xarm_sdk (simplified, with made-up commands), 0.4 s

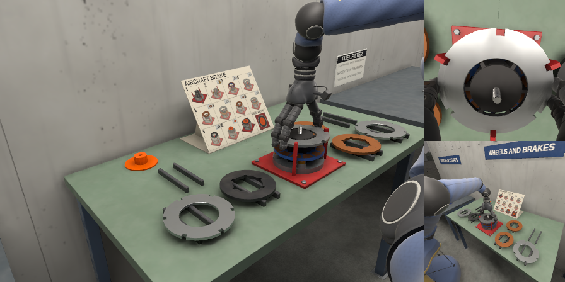R 337 -685 102, 0 2 -100, 50 86 2, 152, tips 0 -95 173, 15 97 171, -15 96 171. Base. Camera 244 291 513, 34 -85 -41, -94 -35 -4
arm.set_servo_cartesian([336.6, -685.4, 101.8, 179.0, -0.3, 149.8])
arm.set_gripper_position(850)
arm.move_thumb(0.0, -94.9, 173.4)
arm.move_index(15.2, 96.7, 171.4)
arm.move_middle(-15.2, 96.3, 171.4)
base.move(0.0, 0.0, 0.0)

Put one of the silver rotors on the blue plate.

arm.set_servo_cartesian([337.2, -685.1, 81.4, 179.0, -0.2, 149.8])
arm.set_gripper_position(847)
arm.move_thumb(0.0, -59.5, 182.9)
arm.move_index(15.2, 72.3, 178.9)
arm.move_middle(-15.2, 70.9, 178.8)
base.move(0.1, 0.0, 0.0)
